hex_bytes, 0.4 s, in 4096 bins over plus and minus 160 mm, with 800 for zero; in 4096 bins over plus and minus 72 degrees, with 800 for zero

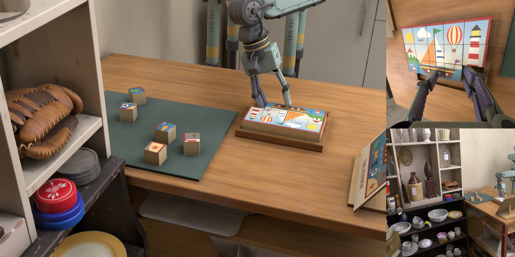R 204 600 1124, 33 93 -13, -87 36 33, 54. Base. Camera 657, 0 52 86, 100 1 0

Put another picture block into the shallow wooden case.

80F7DF6EA7778037F08C2800800800
